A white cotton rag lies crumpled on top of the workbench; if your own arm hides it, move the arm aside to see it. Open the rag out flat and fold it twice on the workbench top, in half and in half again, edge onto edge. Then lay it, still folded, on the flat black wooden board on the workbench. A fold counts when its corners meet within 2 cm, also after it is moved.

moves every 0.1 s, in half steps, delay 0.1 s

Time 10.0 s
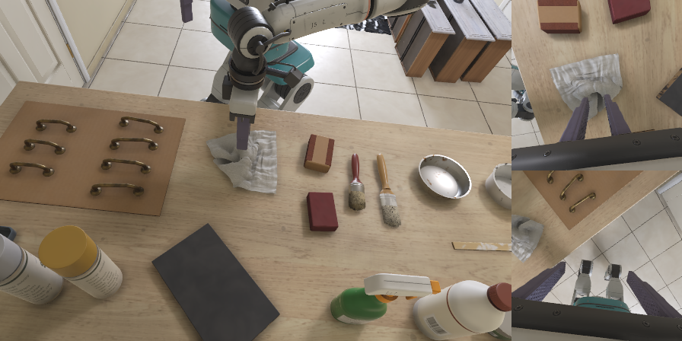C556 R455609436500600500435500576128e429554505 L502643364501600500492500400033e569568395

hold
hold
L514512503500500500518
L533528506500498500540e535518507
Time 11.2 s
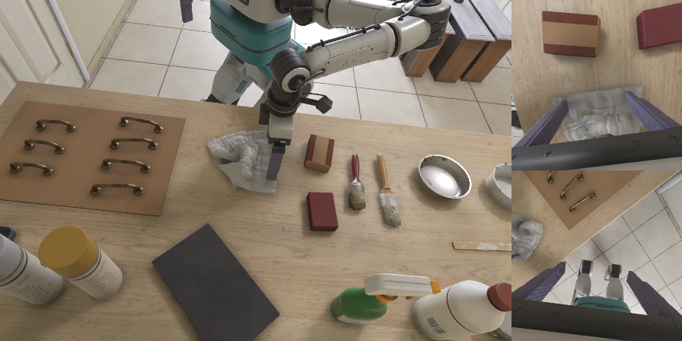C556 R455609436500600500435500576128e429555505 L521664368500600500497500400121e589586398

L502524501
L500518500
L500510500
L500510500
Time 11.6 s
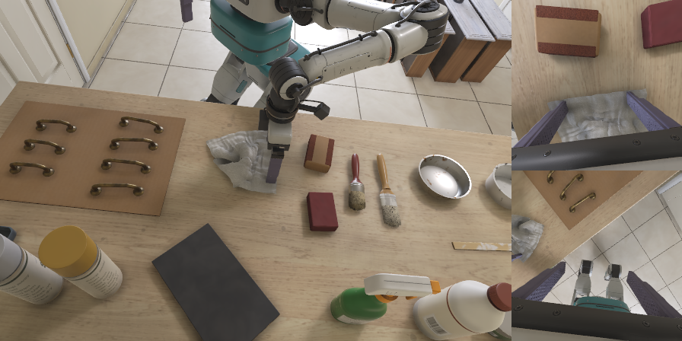C556 R455609436500600500435500576128e429555505 L521668368500600500497500400121e589587397

hold
hold
L495510502500514500500
L488510505500528500500
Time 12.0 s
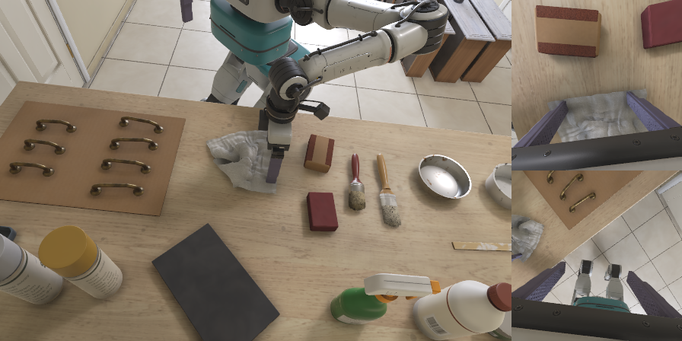C556 R455609436500600500435500576128e429555505 L521668368500600500496500400121e589588397

L484510510500540500500
L480510512500550500500e491502491
L479510514500556500500
L478510516500556500500
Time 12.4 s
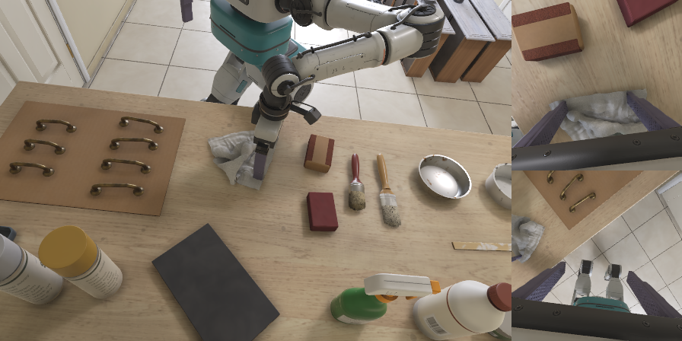C556 R455609436500600500435500576128e429555505 L517668370500600500465500406121e587589395

L477510515500556500500
L477510513500558500500
L477510513500558500500
L477510513502558501500
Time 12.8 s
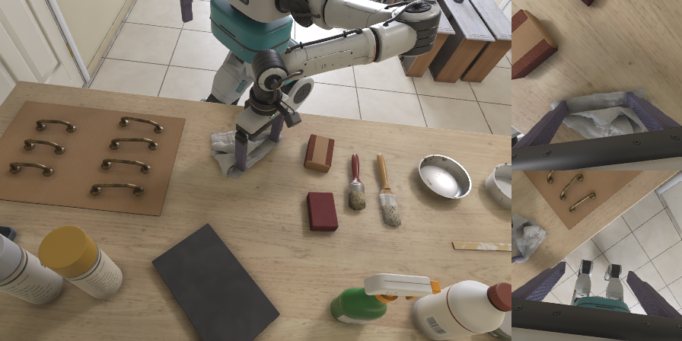C556 R455609436500600500435500576128e429555505 L512668373501600500430500429121e583586393

L477510515502558501500
L477510515502556501500
L478510516502556501500
L480510517502558501500
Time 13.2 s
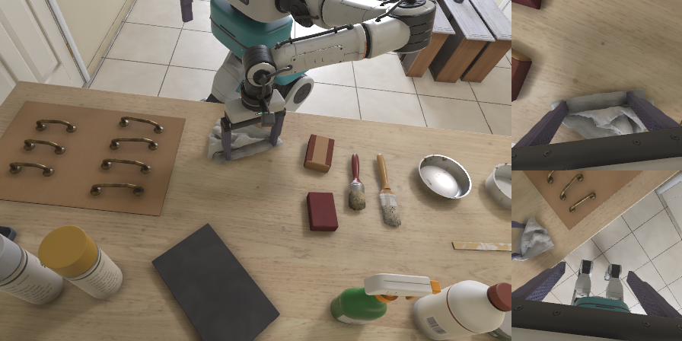C556 R455609436500600500435500576128e429555505 L507668376500600499407500464121e579584392

L482510518502558501500
L484510521502554501500
L489510544503536499500
L490510567504518500500
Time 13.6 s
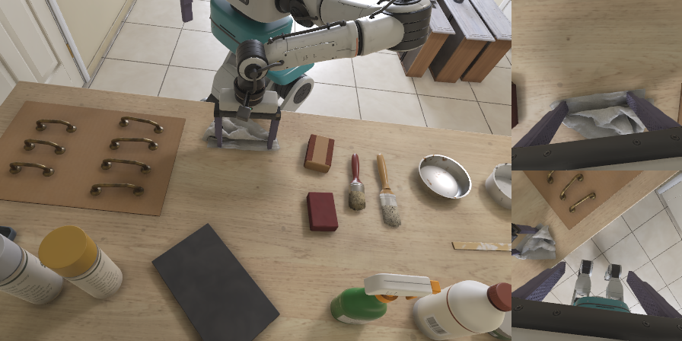C556 R455609436500600500435500576128e429555505 L504668380500600499400500502121e576582391

L498510582
L505510590507502499500
L506510593
L507510591509500500500
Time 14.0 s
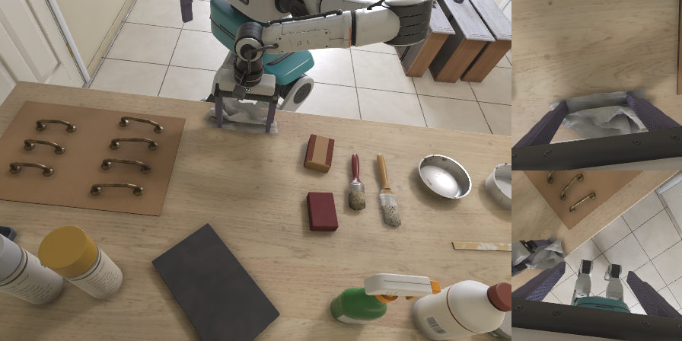C556 R455609436500600500435500576128e429555505 L503668397500600501400500507121e575580391

L507510578
L507510560507500499500
L506510537
hold
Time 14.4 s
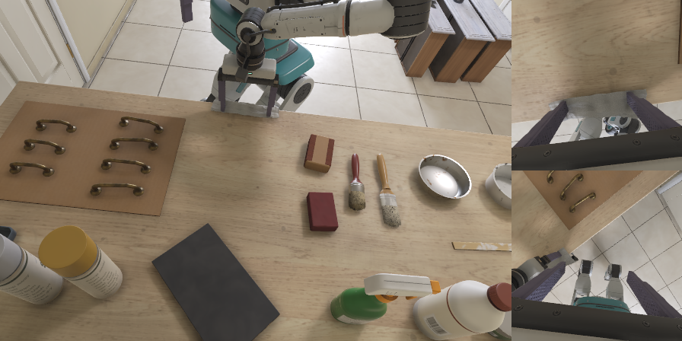C556 R455609436500600500435500576128e429555505 L504668411500600503400500507121e574577392

hold
L502510505
hold
hold
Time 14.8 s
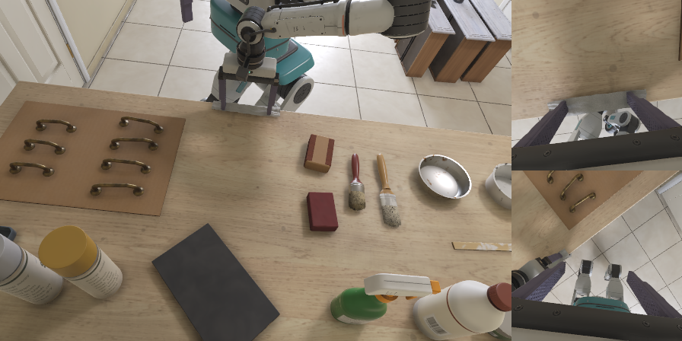C556 R455609436500600500435500576128e429555505 L504668412500600504400500507121e574577392

hold
hold
hold
hold
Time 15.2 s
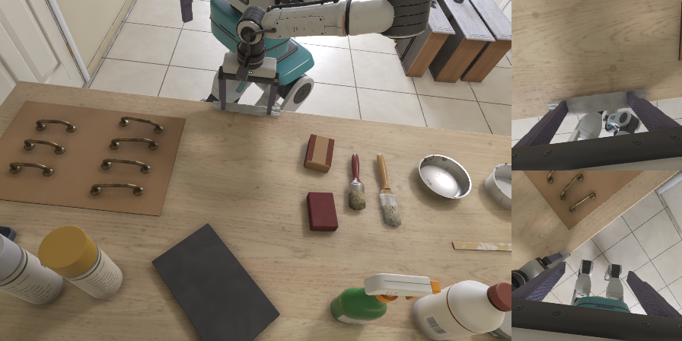C556 R455609436500600500435500576128e429555505 L504668412500600504400500507121e574577392

hold
L502510501
L500510478
L497510449
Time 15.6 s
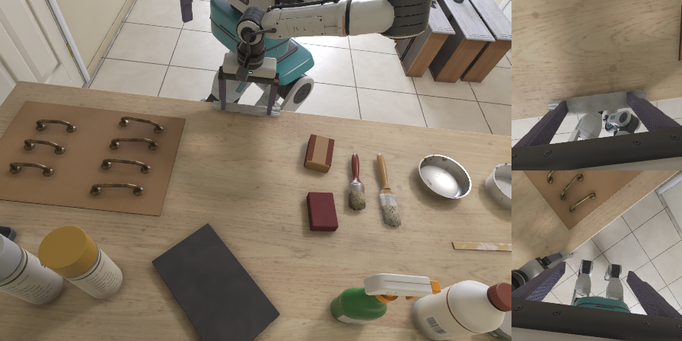C556 R455609436500600500435500576128e429555505 L504668411500600504400500507121e574577392

L498510422500500500500
L496510408497500501500
L496510403
L495510401497500501500
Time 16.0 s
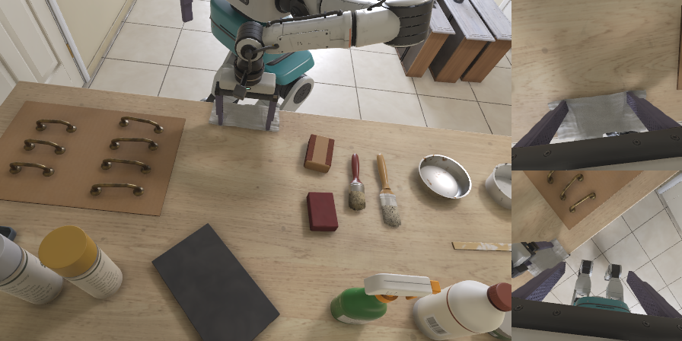C556 R455609436500600500435500576128e429555505 L503668395500600504400500507121e576581391

L495510401
L495510401496500500500
L495510401
L497510402
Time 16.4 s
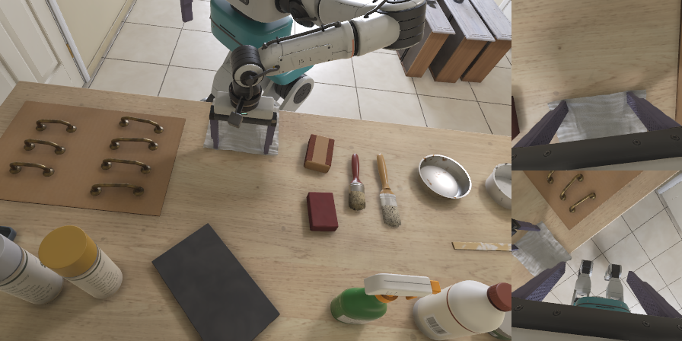C556 R455609436500600500435500576128e429555505 L502668374500600502400500507121e573581390

L496510403497502501500
L495510405496502500500
L495510419
L498510438
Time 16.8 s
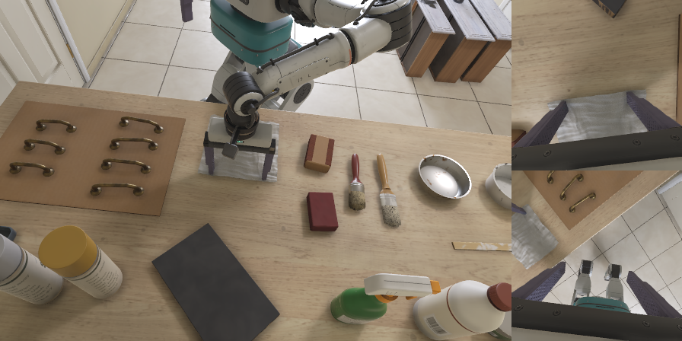C556 R455609436500600500435500576128e429555505 L500668354500600501400500508121e565581387

L500510466
L500510487
hold
hold
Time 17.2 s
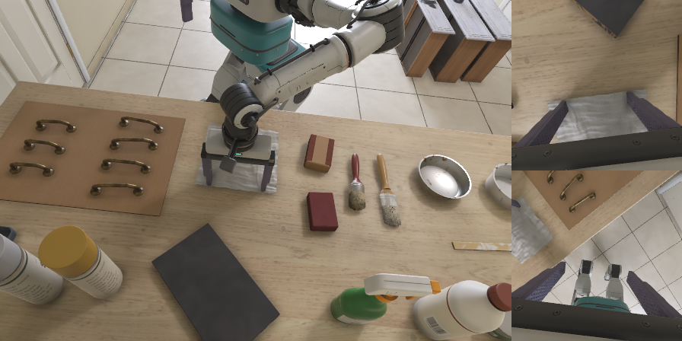C556 R455609436500600500435500576128e429555505 L500668348500600500400500508121e561581386

L503484499
L502460501500494500490
L499450511499470502485
L499454520500444500468
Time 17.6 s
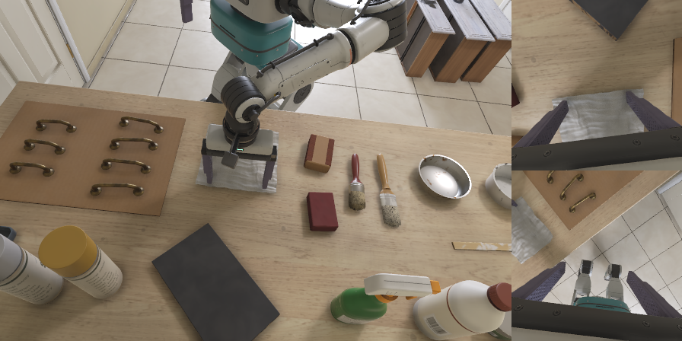C556 R455609436500600500435500576128e429555505 L500663348500600500400500503119e562580386

L501464523500430500500
L502470526500426500484
L503470529500424500500
L501470528501424498484e502470519
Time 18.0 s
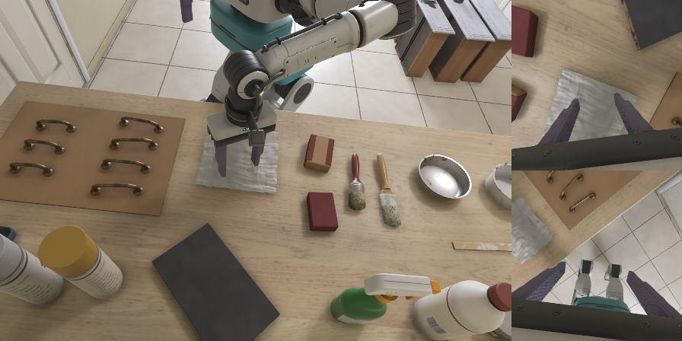C556 R455609436500600500435500576128e429555505 L500655354499600500412499452073e565575389

L501470528501424498500e501468521
L501470528500424500484e503470520
L501470528500424500500e503470520
L501472525502428501492e501472521
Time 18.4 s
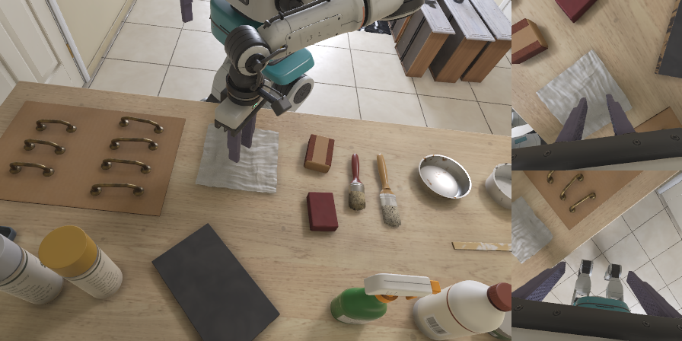C556 R455609436500600500435500576128e429555505 L501648360500600499454499411040e567569394

L501478521502442501500
L502484514500458500500
L501492507501478498500
L501498503501492498500
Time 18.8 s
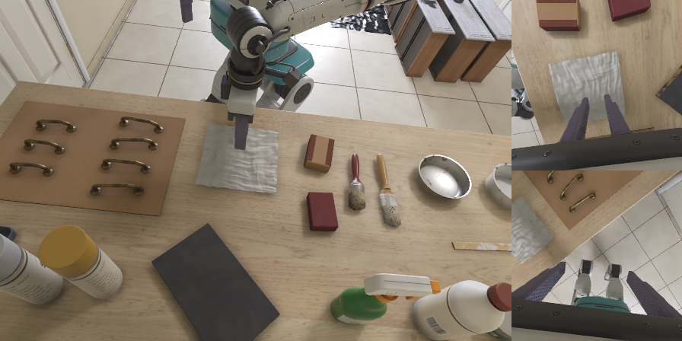C556 R455609436500600500435500576128e429555505 L501643364500600499491499400032e567564398

hold
hold
L498518481
L497536458
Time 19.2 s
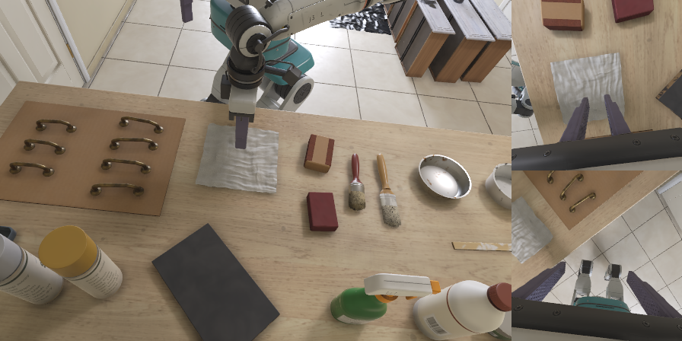C556 R455609436500600500435500576128e429555505 L501644364500600499493499400032e567563398

L494552438
L494558429
L495564436
L495564453
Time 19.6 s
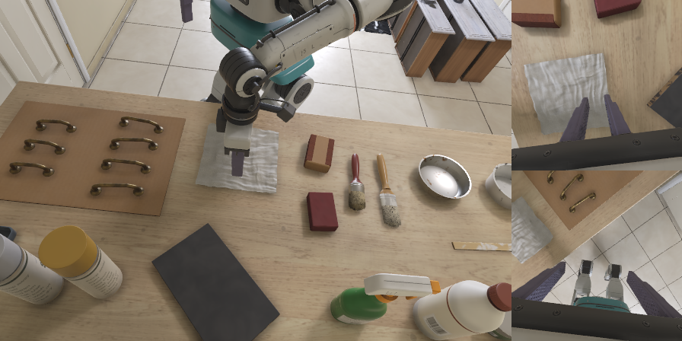C556 R455609436500600500435500576128e429555505 L500655350501600500493500400032e560568392

L498554474
L497542492
L500532500
L500526500
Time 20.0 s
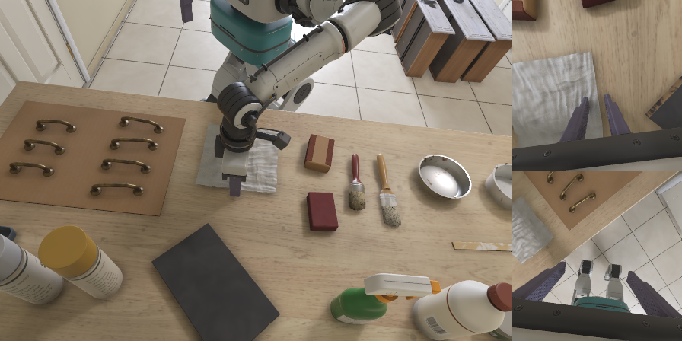C556 R455609436500600500435500576128e429555505 L499666346501600500493500400032e556574388

L500514500
hold
L500508500500500500490
hold
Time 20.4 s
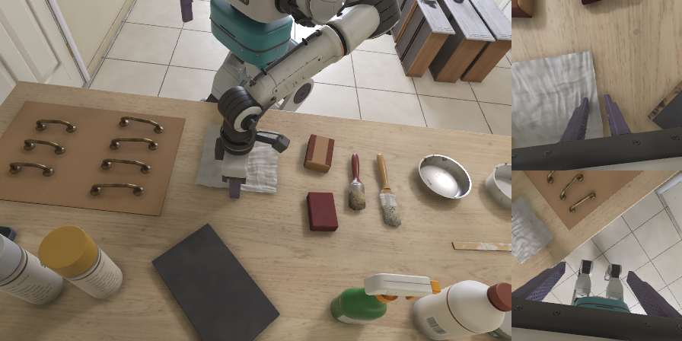C556 R455609436500600500435500576128e429555505 L499668345500600500493500400032e556575387

hold
hold
L503508499500500500491
hold
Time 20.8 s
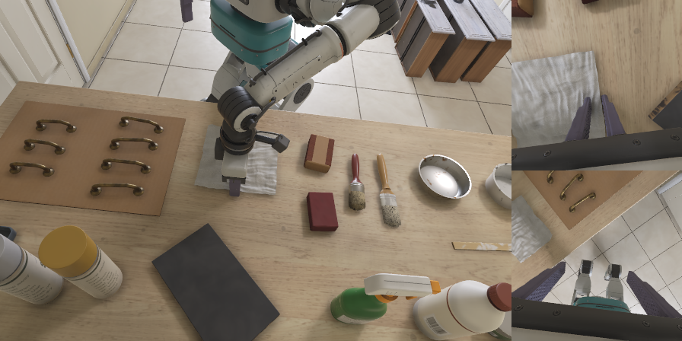C556 R455609436500600500435500576128e429555505 L499668346500600500493500400014e556575387

hold
hold
hold
hold
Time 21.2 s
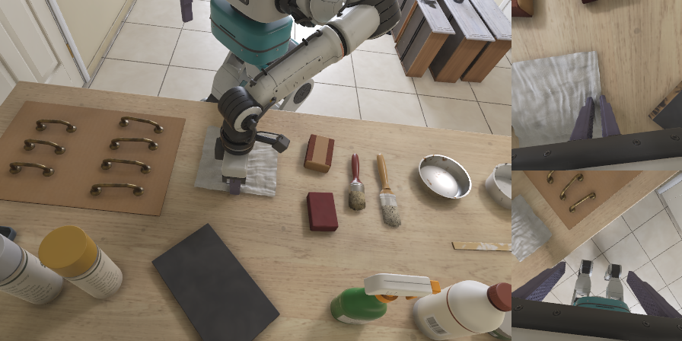C556 R455609436500600500435500576128e429555505 L499668346500600500493500400014e556575387

hold
hold
hold
hold
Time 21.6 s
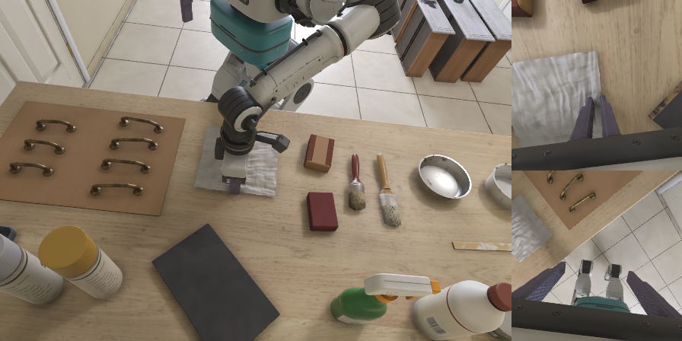C556 R455609436500600500435500576128e429555505 L499668346500600500493500400014e556575387

hold
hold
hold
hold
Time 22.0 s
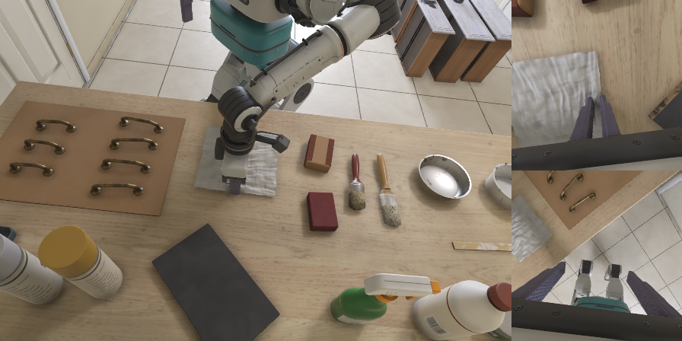C556 R455609436500600500435500576128e429555505 L499668346500600500493500400014e556575387

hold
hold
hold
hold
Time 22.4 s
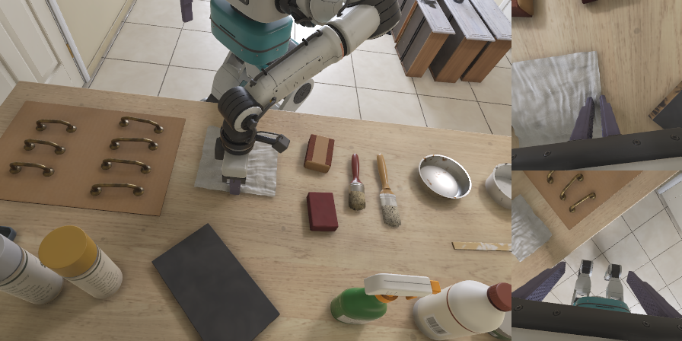C556 R455609436500600500435500576128e429555505 L499668346500600500493500400014e556575387

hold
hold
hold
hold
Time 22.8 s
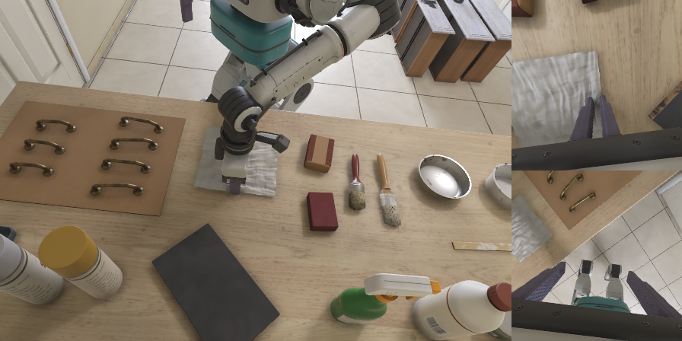C556 R455609436500600500435500576128e429555505 L499668346500600500493500400014e556575387

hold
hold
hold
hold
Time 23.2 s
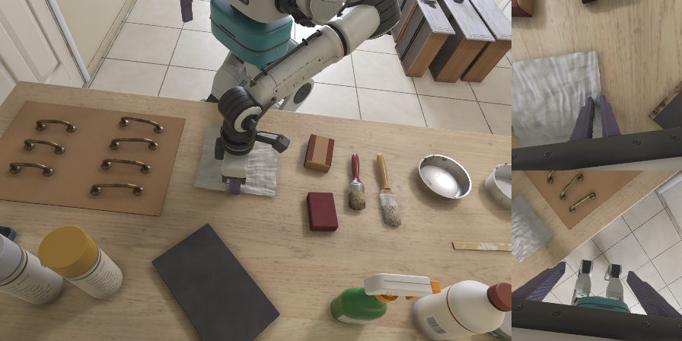C556 R455609436500600500435500576128e429555505 L499668346500600500493500400014e556575387

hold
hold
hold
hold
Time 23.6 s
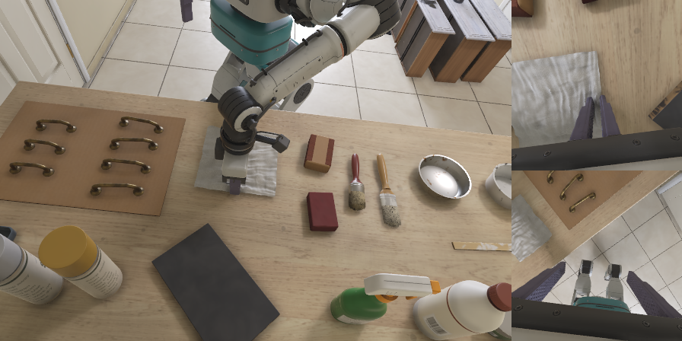C556 R455609436500600500435500576128e429555505 L499668346500600500493500400014e556575387

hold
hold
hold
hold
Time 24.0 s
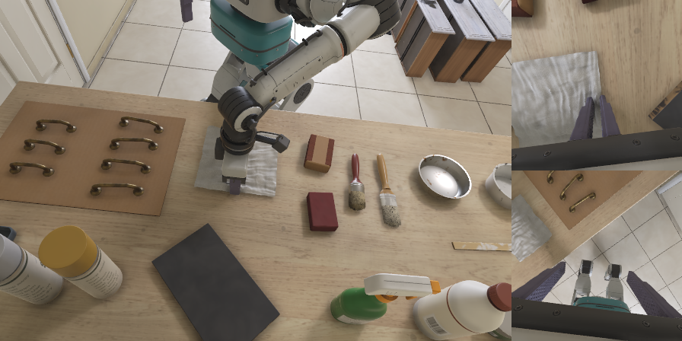C556 R455609436500600500435500576128e429555505 L499668346500600500493500400014e556575387

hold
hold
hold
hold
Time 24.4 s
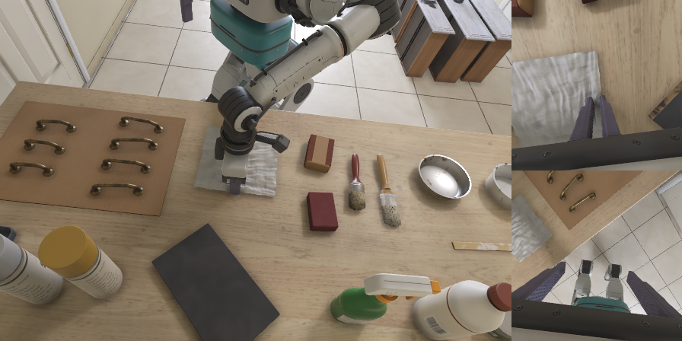C556 R455609436500600500435500576128e429555505 L499668346500600500493500400014e556575387

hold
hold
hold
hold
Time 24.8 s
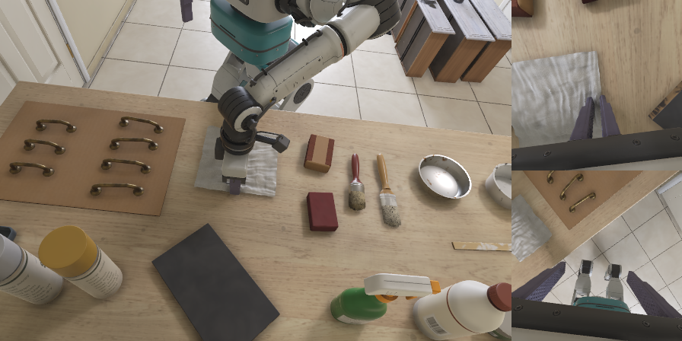C556 R455609436500600500435500576128e429555505 L499668346500600500493500400014e556575387

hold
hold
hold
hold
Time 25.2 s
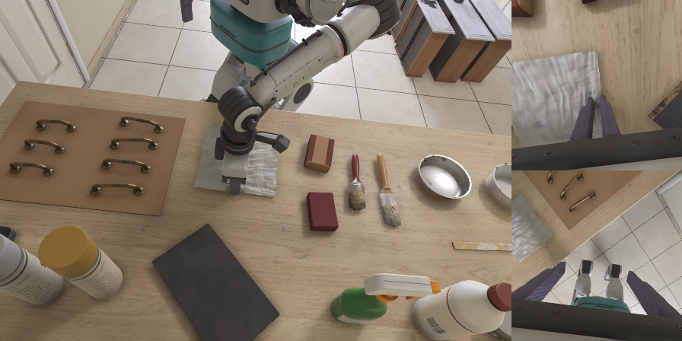C556 R455609436500600500435500576128e429555505 L499668346500600500493500400014e556575387

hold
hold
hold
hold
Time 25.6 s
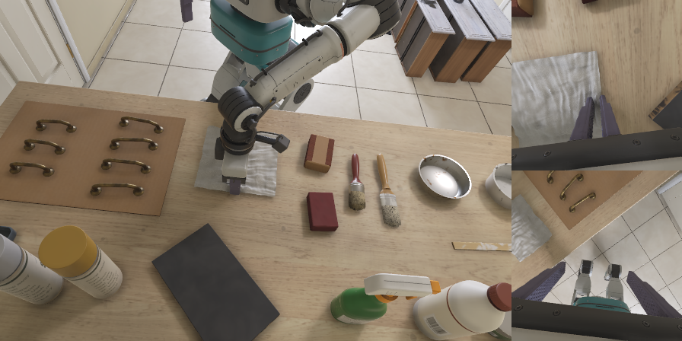C556 R455609436500600500435500576128e429555505 L499668346500600500493500400014e556575387

L503508499500500500493
L503508499500500500493
L503508499500500500493
L503508499498500499495
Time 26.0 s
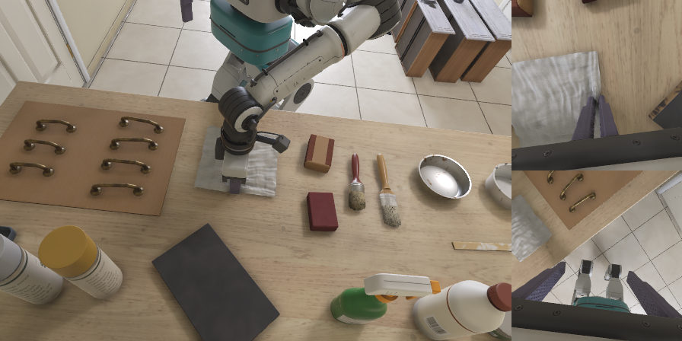C556 R455609436500600500435500576128e429555505 L499668346499600500493500400004e556575387

hold
hold
hold
hold
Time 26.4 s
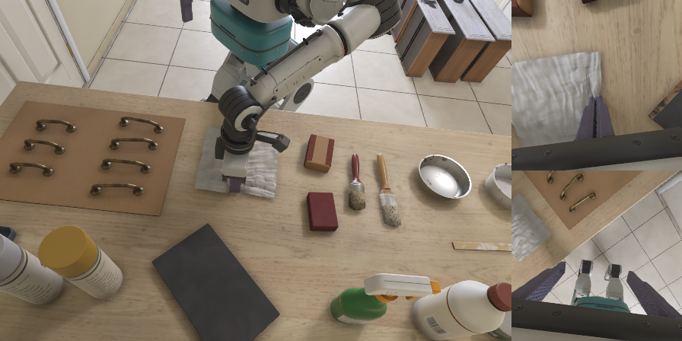C556 R455609436500600500435500576128e429555505 L499668346500600499492499400003e556575387

hold
hold
hold
hold
